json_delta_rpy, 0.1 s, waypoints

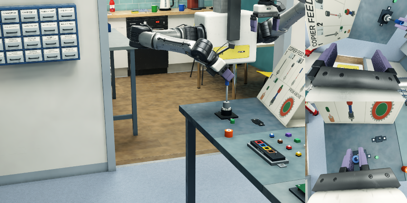R 520 -208 181, -1 71 -71, 100 2 1, 16. L 449 -9 367, 0 0 -100, 0 -100 0, 94. Camera 2147 -939 620, -93 22 -30, 24 97 -3

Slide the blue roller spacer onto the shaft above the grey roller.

{"right": {"position": {"x": 0.0, "y": 0.0, "z": -10.5}, "grip": 0.00}, "left": {"position": {"x": -0.1, "y": 0.0, "z": 0.0}}}
